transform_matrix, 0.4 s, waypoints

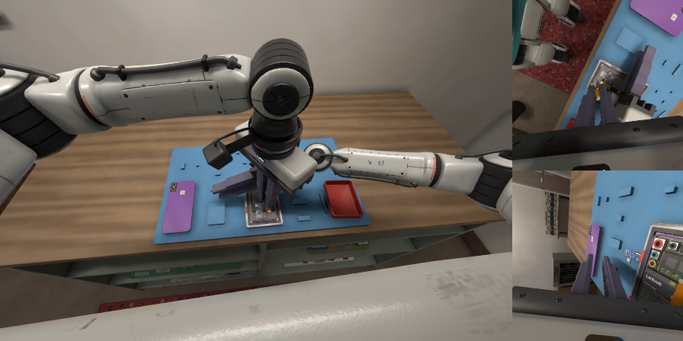R 407 51 57, 4 90 -43, -2 -43 -90, 20. L 329 -59 138, 0 0 -100, 83 55 0, 10. Base. Head -8 54. Camera 142 -9 506, 58 -8 -81, -13 -99 0
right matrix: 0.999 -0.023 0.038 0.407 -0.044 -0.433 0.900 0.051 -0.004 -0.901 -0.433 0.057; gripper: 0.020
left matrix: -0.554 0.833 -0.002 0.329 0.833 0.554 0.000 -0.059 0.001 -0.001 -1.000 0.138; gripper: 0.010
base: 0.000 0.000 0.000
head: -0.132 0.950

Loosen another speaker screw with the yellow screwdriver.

right matrix: 0.999 -0.022 0.039 0.407 -0.044 -0.434 0.900 0.050 -0.003 -0.901 -0.434 0.057
left matrix: -0.275 0.961 -0.001 0.329 0.961 0.275 0.002 -0.059 0.002 0.000 -1.000 0.134; gripper: 0.000
head: -0.134 0.949
